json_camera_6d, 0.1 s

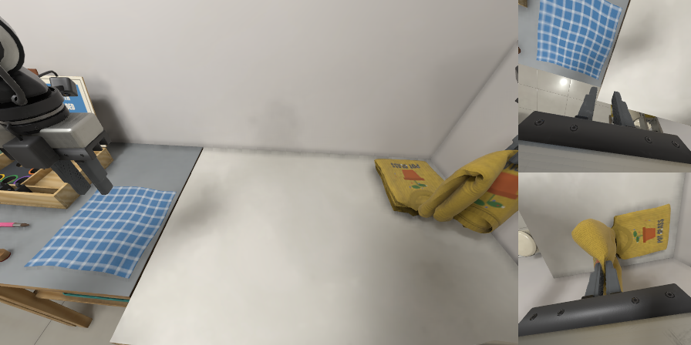R 467 -33 368, 0 71 70, 4 -70 71, 7. L -277 22 340, 0 73 68, 100 0 0, 28. Base. Head -12 43. Camera 1289, 0 -73 -68
{"right": {"position": [0.467, -0.033, 0.368], "rotation": [-0.999, -0.034, 0.028, 0.044, -0.702, 0.711], "gripper": 0.007}, "left": {"position": [-0.277, 0.022, 0.340], "rotation": [0.004, -0.678, 0.735, 1.000, 0.002, -0.003], "gripper": 0.028}, "base": [0.000, 0.000, 0.000], "head": [-0.210, 0.749]}

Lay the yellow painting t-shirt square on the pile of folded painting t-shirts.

{"right": {"position": [0.467, -0.033, 0.385], "rotation": [-0.999, -0.035, 0.031, 0.047, -0.687, 0.725], "gripper": 0.004}, "left": {"position": [-0.277, 0.022, 0.340], "rotation": [0.004, -0.678, 0.735, 1.000, 0.002, -0.003], "gripper": 0.028}, "base": [0.000, 0.000, 0.001], "head": [-0.210, 0.748]}
